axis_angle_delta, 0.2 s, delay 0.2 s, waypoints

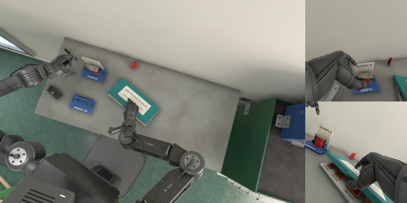R 427 71 909, 31 40 -86, 87 24 42, 25, tips 13 13 105, 13 65 105, 5 36 63, -9 33 56, -18 33 50. L 434 353 1020, 29 -51 -81, -87 -50 0, 34, tips 13 -7 104, 13 -71 105, 5 -36 62, -8 -33 56, -18 -32 51. Base. Camera 370 -91 1911, 14 7 -99, 56 -83 2

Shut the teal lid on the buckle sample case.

right position: -2.6 -0.6 -3.2; rotation: -0.27 0.84 0.47 0.9; gripper: 2.4; thumb: 0.0 0.1 0.0; index: 0.0 0.0 0.0; middle: 0.0 0.0 0.0; ring: 0.1 0.0 -0.1; little: 0.1 0.0 0.0
left position: -0.1 0.0 0.1; rotation: 0.36 -0.53 -0.77 0.2; gripper: 3.4; thumb: 0.0 0.0 0.0; index: 0.0 0.0 0.0; middle: 0.0 0.0 -0.1; ring: 0.0 0.0 0.0; little: 0.0 0.0 0.0
base: 0.0 0.0 0.0
